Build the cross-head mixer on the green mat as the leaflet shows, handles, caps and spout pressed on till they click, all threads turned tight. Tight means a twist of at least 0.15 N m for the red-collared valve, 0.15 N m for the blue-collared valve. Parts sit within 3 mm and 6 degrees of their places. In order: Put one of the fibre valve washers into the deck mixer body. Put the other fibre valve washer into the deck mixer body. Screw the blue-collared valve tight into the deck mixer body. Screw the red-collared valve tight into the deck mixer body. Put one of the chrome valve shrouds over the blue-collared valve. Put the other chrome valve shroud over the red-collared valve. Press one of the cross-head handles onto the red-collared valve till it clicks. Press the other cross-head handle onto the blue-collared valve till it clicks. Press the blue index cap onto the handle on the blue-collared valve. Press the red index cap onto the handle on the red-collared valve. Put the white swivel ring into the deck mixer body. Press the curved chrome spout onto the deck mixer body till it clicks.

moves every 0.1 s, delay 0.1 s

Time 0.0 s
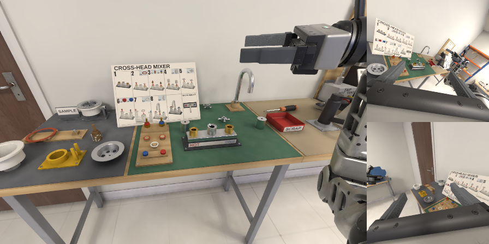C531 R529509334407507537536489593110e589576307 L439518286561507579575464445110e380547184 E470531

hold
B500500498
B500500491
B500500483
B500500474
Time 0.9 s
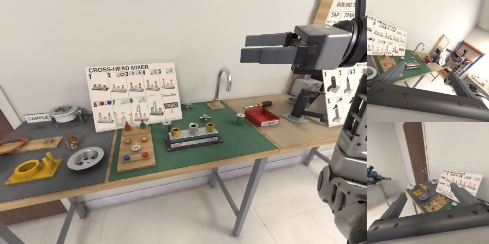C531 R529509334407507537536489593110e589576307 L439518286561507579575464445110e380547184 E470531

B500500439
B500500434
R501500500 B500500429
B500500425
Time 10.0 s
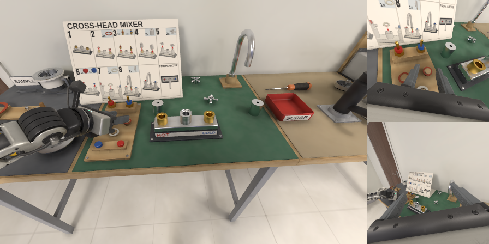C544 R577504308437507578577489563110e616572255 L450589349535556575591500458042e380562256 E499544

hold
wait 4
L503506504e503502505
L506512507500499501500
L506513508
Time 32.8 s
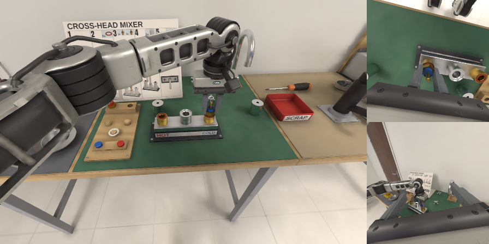C544 R577504308437507578577489563110e616572255 L521582345500600500401500516025e462531305 E499544

L500500500500544500500
L500500500500531500500
L500500500500517500500
L500501500500506500513
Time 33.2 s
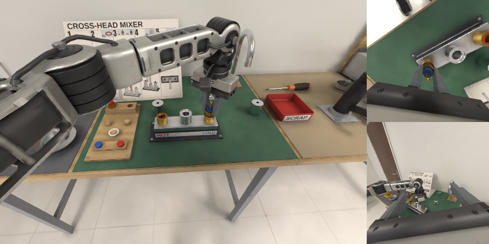C544 R577504308437507578577489563110e616572255 L521582345500600500427500568025e462531305 E499544

hold
hold
hold
L500500500500496500500
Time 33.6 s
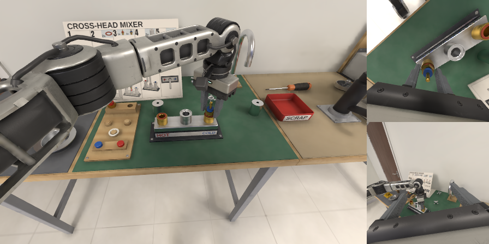C544 R577504308437507578577489563110e616572255 L521582345500600500428500570038e462531305 E499544

L500500500500476500500
L500500500500456500500
L500500500500447500500e499505500
L500500500500445500500
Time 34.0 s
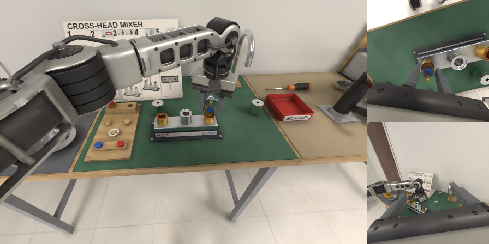C544 R577504308437507578577489563110e616572255 L521582345500600500402500521038e462532305 E499544

L500500500500445500500
L500499500500446500500
L500499500500446500500
L500500500500445500500
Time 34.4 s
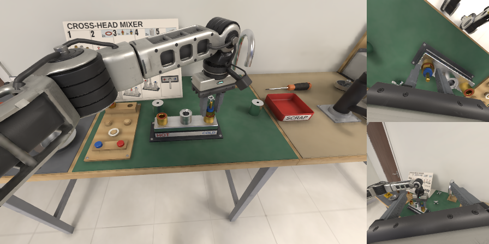C544 R577504308437507578577489563110e616572255 L521582345500600500419500442038e462532305 E499544

L500500500500445500500
L500500500500446500500
L500500500500446500500
L500500500500445500500
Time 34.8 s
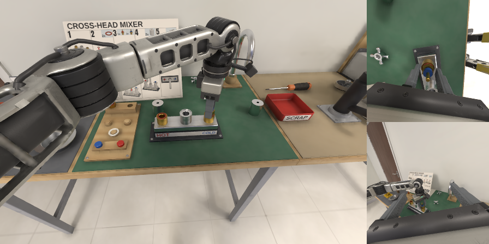C544 R577504308437507578577489563110e616572255 L521582345500600500478500402038e462532305 E499544

L500500500500445500500
L500500500500445500500
L500500500500445500500
L500500500500446500500
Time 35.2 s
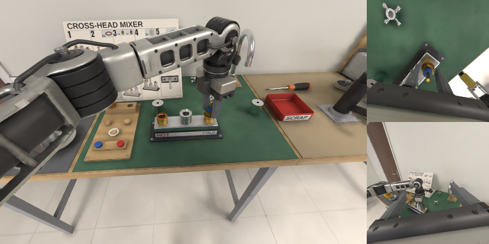C544 R577504308437507578577489563110e616572255 L521582345500600500567500425038e462533305 E499544

L500500500500446501500
L500500500500445501500
L500500500500445500500
Re500500500 L500500500500446500500e499505500
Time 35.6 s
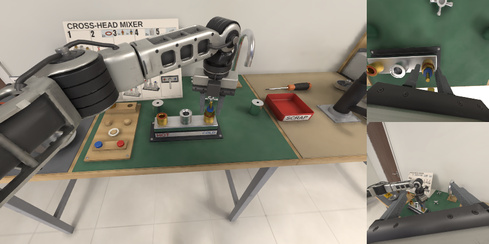C544 R577504308437507578577489563110e616572255 L521582345500600500599500489038e462533305 E499544

L500501500500446500500
L500501500500445500500
L500500500500445500500
L500500500500447500500
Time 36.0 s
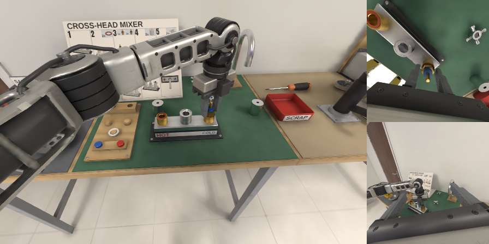C544 R577504308437507578577489563110e616572255 L521582345500600500575500566038e462534305 E499544

L500500500500456500500
L500500500500468500500
L500500500500483500500
hold
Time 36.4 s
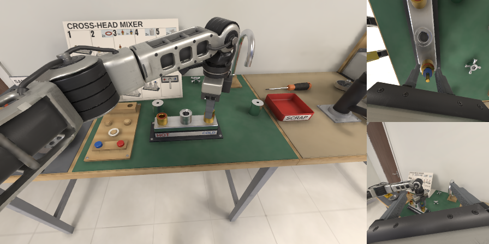C544 R577504308437507578577489563110e616572255 L521582345500600500524500597038e462535305 E499544

hold
L500500500500500500482
hold
hold
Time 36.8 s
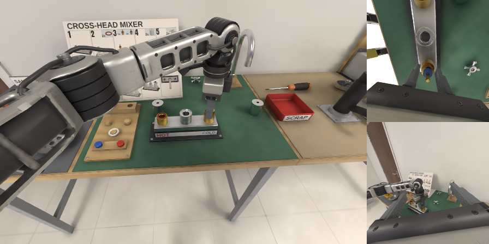C544 R577504308437507578577489563110e616572255 L521582345500600500524500597026e462535305 E499544

hold
L500500500500504500500
L500500500500524500492
L500500500500544500500
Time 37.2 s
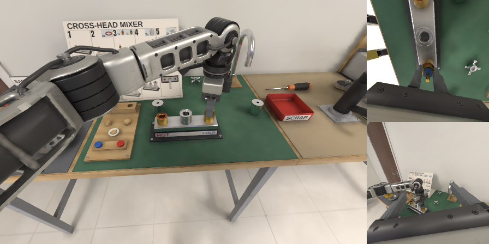C544 R577504308437507578577489563110e616572255 L521582345500600500531500595025e462535305 E499544

L500500500500553500500
L500500500500554500500
L500500500500554500500
L500500500500555500500
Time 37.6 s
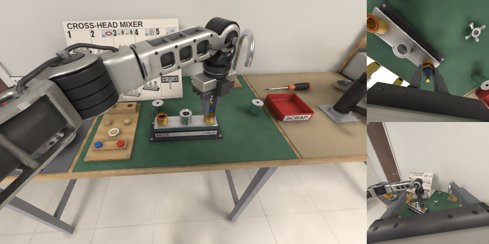C544 R577504308437507578577489563110e616572255 L521582345500600500589500545025e462534305 E499544

L500500500500555500500
L500500500500555500500
L500500500500555500500
L500500500500555500500
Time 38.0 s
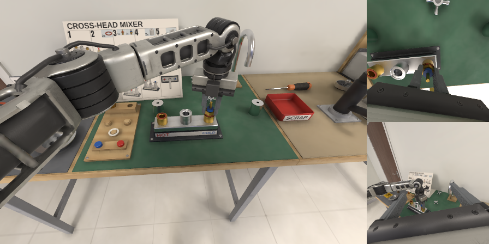C544 R577504308437507578577489563110e616572255 L521582345500600500593500463025e462533305 E499544

L499500500500554500500
L499500500500554500500
L499500500500555500500
L499500500500555500500
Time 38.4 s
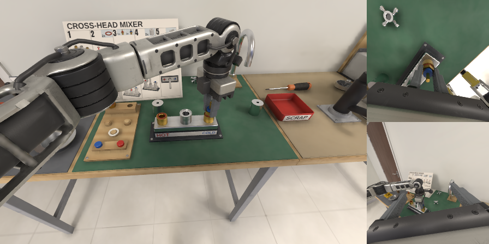C544 R577504308437507578577489563110e616572255 L521582345500600500535500406025e462532305 E499544

L499500500500555500500
L499500500500555500500
L499500500500554500500
L499500500500554500500
